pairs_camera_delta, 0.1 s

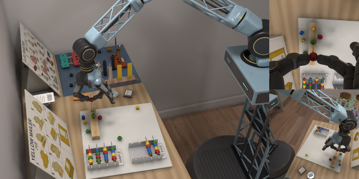R -202 47 1630, 3 77 64, 98 -14 12, 14, tips 0 -21 158, 30 95 176, 0 16 160, -30 95 176. Camera 1228, 0 -77 -63

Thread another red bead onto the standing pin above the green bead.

position x=+0 y=+20 z=+16 grip=-14 thumb thumb_x=+0 thumb_y=+4 thumb_z=-2 index index_x=+0 index_y=+0 index_z=+0 middle middle_x=+0 middle_y=-6 middle_z=-3 ring ring_x=+0 ring_y=+1 ring_z=+0
